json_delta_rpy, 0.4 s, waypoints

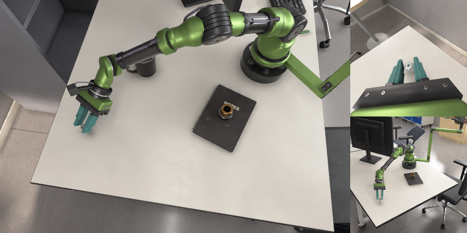R 669 -151 63, 75 19 -63, 24 -97 0, 28. Camera 590 237 777, -23 -31 -92, -81 59 0

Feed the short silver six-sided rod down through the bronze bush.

{"arm": {"position": {"x": 0.0, "y": -0.2, "z": -0.3}, "grip": 0.10}}
